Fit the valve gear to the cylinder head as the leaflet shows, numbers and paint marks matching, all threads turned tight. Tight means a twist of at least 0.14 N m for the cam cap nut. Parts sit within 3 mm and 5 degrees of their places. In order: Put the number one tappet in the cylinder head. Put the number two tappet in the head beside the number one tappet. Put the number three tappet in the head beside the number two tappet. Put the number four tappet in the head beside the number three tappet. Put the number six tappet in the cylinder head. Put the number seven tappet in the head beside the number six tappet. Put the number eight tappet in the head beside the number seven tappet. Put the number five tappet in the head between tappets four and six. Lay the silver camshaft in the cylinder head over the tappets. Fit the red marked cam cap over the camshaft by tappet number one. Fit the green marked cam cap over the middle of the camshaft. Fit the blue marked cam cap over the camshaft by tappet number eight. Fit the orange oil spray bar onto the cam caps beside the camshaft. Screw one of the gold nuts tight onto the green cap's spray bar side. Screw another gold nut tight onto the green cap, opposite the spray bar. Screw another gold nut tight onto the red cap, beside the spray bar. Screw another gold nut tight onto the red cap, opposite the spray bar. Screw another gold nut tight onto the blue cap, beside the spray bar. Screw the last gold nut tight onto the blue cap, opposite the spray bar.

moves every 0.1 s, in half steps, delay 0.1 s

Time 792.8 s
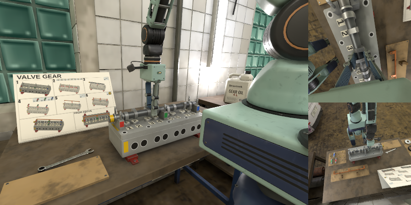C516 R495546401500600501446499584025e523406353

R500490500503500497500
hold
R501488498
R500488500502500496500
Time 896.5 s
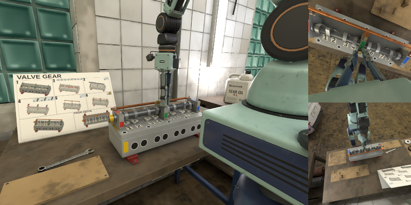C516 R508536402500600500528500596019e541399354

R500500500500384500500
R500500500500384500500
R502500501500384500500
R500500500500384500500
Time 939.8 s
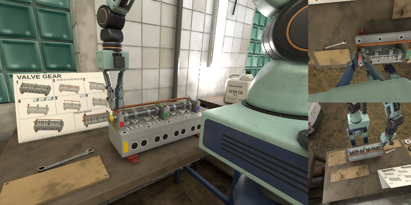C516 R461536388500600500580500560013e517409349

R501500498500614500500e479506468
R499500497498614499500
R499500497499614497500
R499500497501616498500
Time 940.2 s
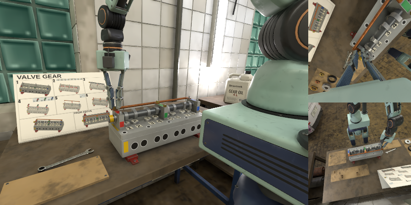C516 R462536388500600500597500477013e513410343

R499500497500616500500
R499500497500614500500
R499500497500614500500
R499500497500608500510
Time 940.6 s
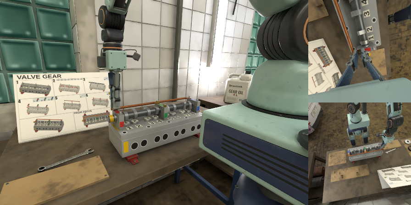C516 R462536388500600500545500411013e509412336

R499500497500568500506
hold
hold
R499500502500492500500
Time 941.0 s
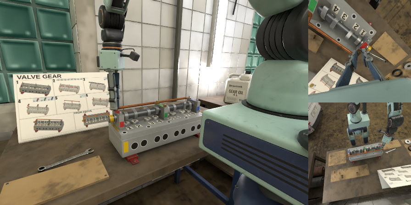C516 R462536387500600500495500400019e507414332

R500500500500452500500
R500500500500408500500
R501500503500386500500
R499500502500384500500
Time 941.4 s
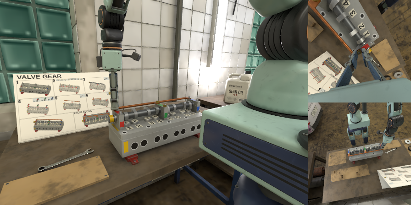C516 R462536387500600500530500405019e508412335

R500500500502384501500e517492522
R501500498500384500500
R501500498500384500500
R501500503500386500500
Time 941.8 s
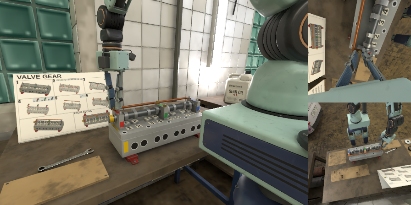C516 R462536387500600500588500452019e512411341

R502500501500386500500
R500498500499384502500
R500500500500386500500
R500500500500384500500
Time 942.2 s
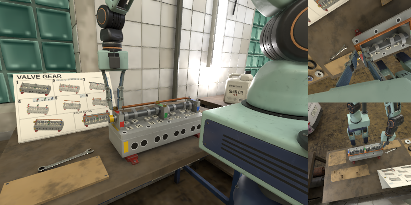C516 R462536387500600500589500546019e516409347

R498500499500384500500
R500500500500384500500
R500500500500384500500
R499500502500386500500
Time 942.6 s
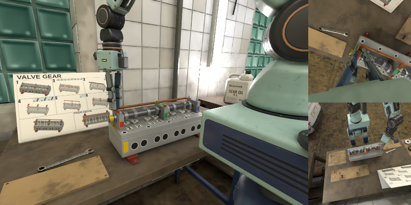C516 R462536387500600500532500595019e520409353

R500500500500384500500
R500500500500386500500
R502500501500386500500e511502522
R500500500500384500500
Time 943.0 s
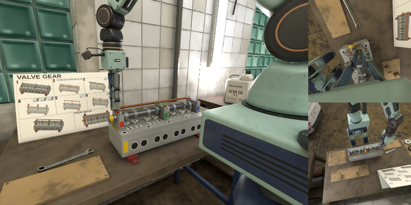C516 R461536387500600500439500580019e523409360

R501500498500384500500
R500500500500384500500
R500500500500384500500
R500500500500392500481
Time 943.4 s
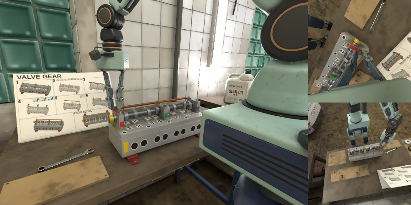C516 R462536387500600500400500504019e526410365

R500502500500432500500
hold
R500500500
R500500500500508500500
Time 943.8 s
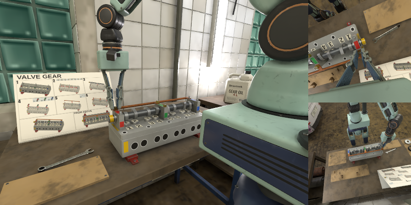C516 R462536387500600500411500454013e528411369

R500500500500546500500
R500500500500588500500
R500500500500606500500
R500500500500608500500
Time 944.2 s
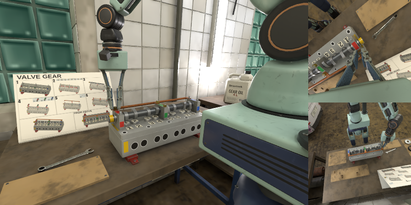C516 R462536387500600500401500486012e527410367

R500500500500608500500
R500500500500610500500
R500500500500608500500
R500500500500608500500
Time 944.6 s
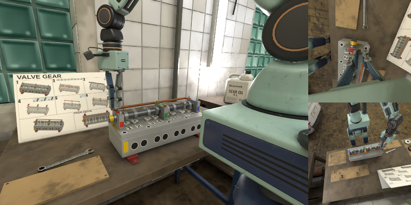C516 R461536387500600500422500563012e524409361

R500500500498608499500
R501500498498608499500e480500470
R501500498501608498500
R501500498501608498500
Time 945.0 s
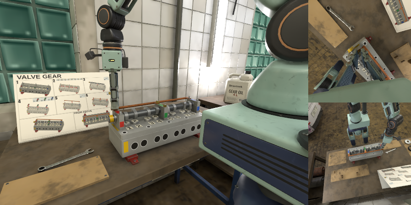C516 R461536387499600499493500600012e521409355

R501500498500610500500
R501500498500610500500
R501500498498608499500
R501500498498608499500
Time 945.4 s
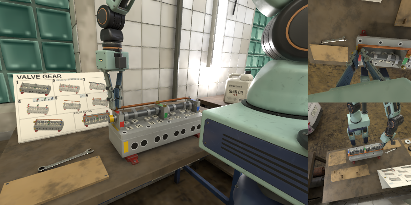C516 R461536387500600500569500573012e517409349

R501500498500610500500
R501500498500608500500
R501500498500598500500
R499500497500586500500
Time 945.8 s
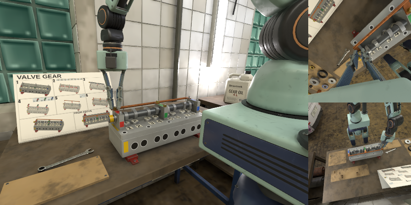C516 R462536388500600500600500500012e514410344

R499500497498574499500
R499500497498562499500
R499500497500550500500
R499500497500540500500
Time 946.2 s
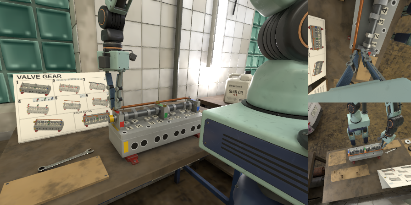C516 R462536388500600500584500446012e512411341

R499500497500530500500
R499500497500522500500
R499500497500512500500
hold
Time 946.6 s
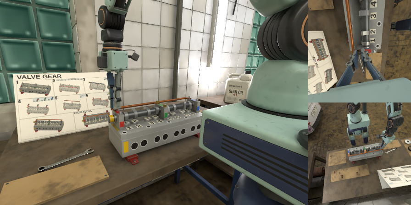C516 R462536387500600500570500428012e511411339

hold
R499500497498500499510
R499500497498500499508
hold
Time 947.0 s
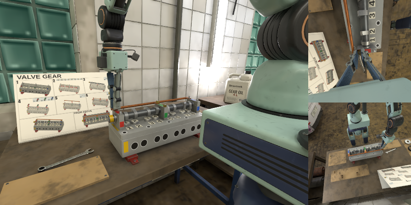C516 R462536387500600500567500426014e511411339

hold
R503498503
R510480506500494500500
R525464512500488500500e528480494
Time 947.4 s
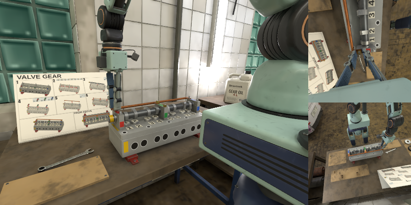C516 R461536387500600500567500426023e511411339

R560470529502474501500
R593486542500458500500
R612496553500450500500
R616500554500448500500
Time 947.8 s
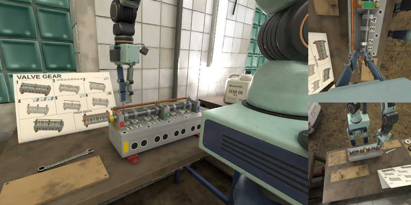C516 R474530393500600500580500440021e519406341

R614500553500448500500
R614500555501446498500
R614500555501446498500
R616500554501446498500
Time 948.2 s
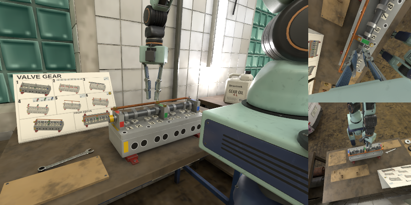C516 R499530405499600500597501476021e532401348

R614500553501448498500
R616500554501448498500
R614500555501448498500
R614500555501448498500
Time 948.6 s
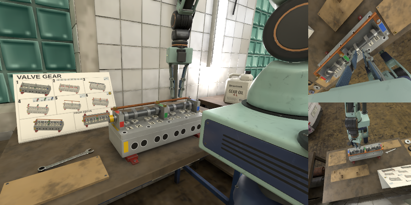C516 R524530417499600500599501515021e541400355

R614502553501446498500
R614506553501446498500
R612510553503448499500
R614516555503448499500
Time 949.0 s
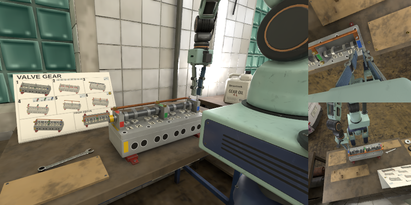C516 R550531429500600499585501553021e549401364

R612524554501446498500
R612532554501446498500e541534564
R611536552503446499500e548538563
R609540551503446499500
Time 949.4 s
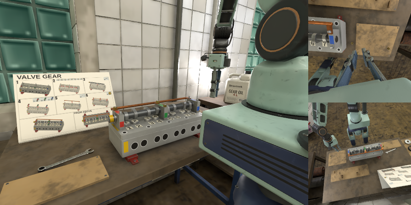C516 R574536441500600499558501582021e559407377

R611542552503446499500
R606544552503448499500
R603554549503450499500
R592564544503454499500
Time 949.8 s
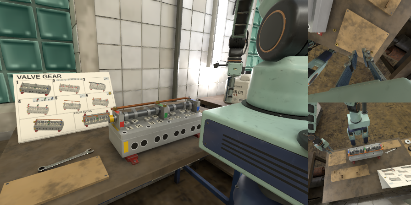C516 R598545452499600499521501598021e573418391

R570576535503466499500
R547582523503478499500
R523570514503488499500
R506548507503494499500
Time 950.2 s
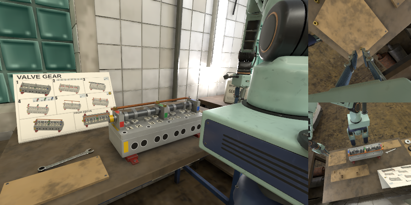C516 R613559459499600499496501600021e586433400

R499528502
R500516500
R500506500
hold
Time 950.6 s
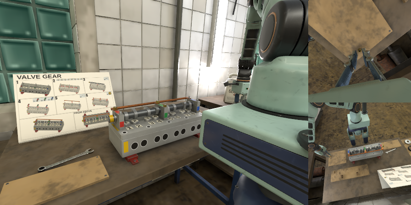C516 R615569460500600500492500600021e588438403

hold
hold
hold
R499512502
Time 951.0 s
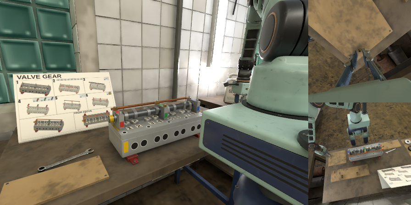C516 R615569460500600500492500600021e588437403

R499522502500502500500
R500522500
R500516500
R500510500
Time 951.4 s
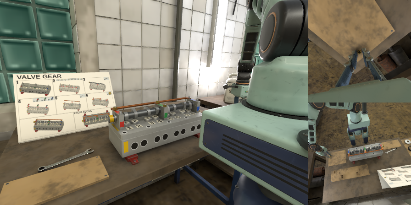C516 R615573460500600500493500600021e589440404

R500508500500500500487
hold
hold
hold
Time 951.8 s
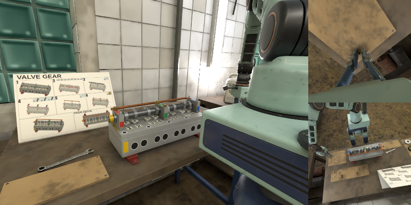C516 R615574461500600500493500600013e589441405

hold
hold
R500496500
R500478500
R497454497
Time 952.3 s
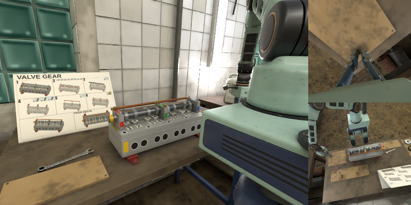C516 R615573461500600500493500600013e589441405

R487422490500496500500e474446474
R474402485500488500500e466430462
R452400474498480499500e464424451
R435412463498474499500
